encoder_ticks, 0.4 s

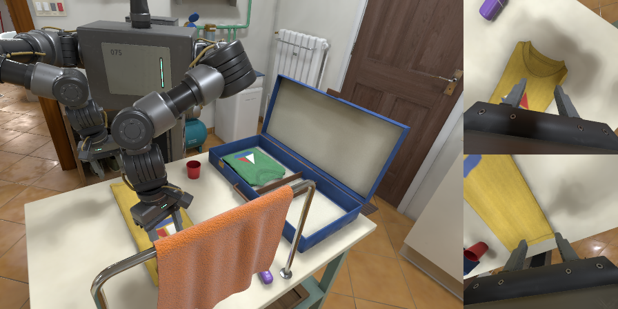R joints 101 11 -108 128 -61 1 9, 349 -51 93, -10 15 -98, 27 -95 -17, 56. L joints 104 9 -122 82 -73 11 32, 591 171 93, 7 20 -98, 78 -63 -7, 56. Torso joints 702. Base. Camera 1030 282 624, -84 5 -54, 1 100 7
3199,2177,820,3506,1357,2056,2148,56,3231,2147,665,2978,1223,2168,2410,56,702,0,0,2048

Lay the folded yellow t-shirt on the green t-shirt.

3211,2155,835,3424,1345,2107,2294,56,3261,2225,689,3152,1227,2154,2690,56,703,0,0,2048
